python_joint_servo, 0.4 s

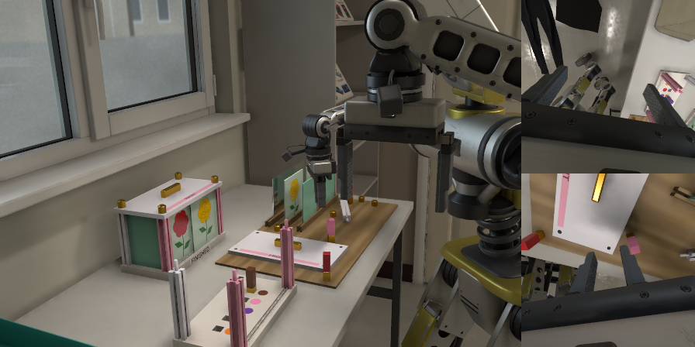R joints 86 114 -95 138 -93 85 34, 212 -400 157, -3 2 -100, -17 -99 -2, 34. L joints 134 59 -103 100 -63 111 -92, 380 300 414, 0 0 -100, 71 -71 0, 110. Torso joints 401. Base. Camera 686 859 626, -23 -93 -28, -97 25 -4
right.servo_j([1.508, 1.985, -1.651, 2.401, -1.624, 1.477, 0.587])
right.gripper.move(0.034)
left.servo_j([2.341, 1.034, -1.789, 1.738, -1.098, 1.945, -1.603])
left.gripper.move(0.110)
torso.move(0.401)
base.move(0.000, 0.000, 0.000)

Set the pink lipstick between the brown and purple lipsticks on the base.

right.servo_j([1.455, 2.176, -1.829, 2.372, -1.784, 1.288, 0.318])
left.servo_j([2.338, 1.037, -1.791, 1.744, -1.102, 1.941, -1.602])
torso.move(0.403)
